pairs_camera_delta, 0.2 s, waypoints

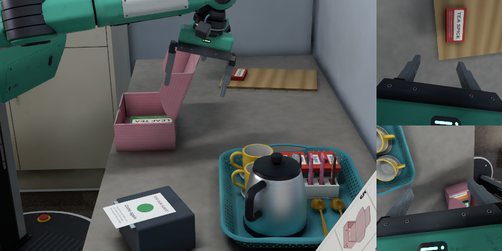R 15 -87 1298, -21 90 39, -98 -19 -8, 110. L 86 -213 1863, 21 84 51, 89 5 -45, 74. Base. Camera 1460, -3 -91 -41

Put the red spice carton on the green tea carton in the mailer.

R: position x=+0 y=+0 z=+0 rotation rx=+0.1 ry=+0.0 rz=+0.0 | L: position x=+40 y=-3 z=+18 rotation rx=+3.7 ry=-8.5 rz=-0.6 grip=+3
